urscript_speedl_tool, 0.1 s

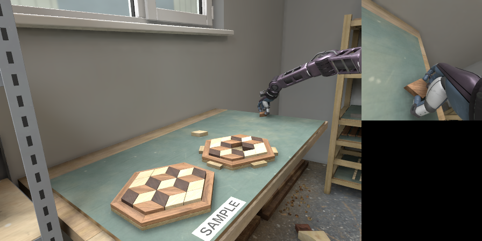R 439 337 1287, 0 100 0, -20 0 98, 26, tips 14 13 91, 13 65 92, 5 37 62, -8 34 55, -18 32 50. Base. Camera 359, -1 26 97, 100 5 0

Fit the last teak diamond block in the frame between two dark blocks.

speedl(in_tool([0.000, 0.000, 0.000, 0.00, 0.00, 0.00]), a=5)
rq_move(193)
set_thumb([0.000, -0.012, -0.004])
set_index([-0.003, -0.011, -0.004])
set_middle([0.000, 0.000, 0.000])
set_ring([0.000, 0.000, 0.000])
set_little([0.000, 0.000, 0.000])
set_base([0.000, 0.000, 0.00])
